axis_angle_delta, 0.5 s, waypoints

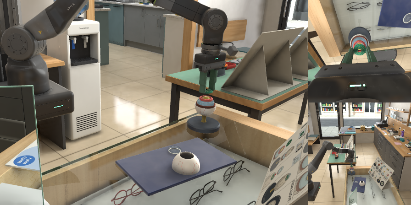R 568 413 945, 0 0 -100, 0 -100 0, 39. Camera 1195 -416 1264, -69 64 -35, 67 74 4

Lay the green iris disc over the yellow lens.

position: 0.0 0.1 -0.2; rotation: -0.16 0.96 -0.24 0.1; gripper: 3.5
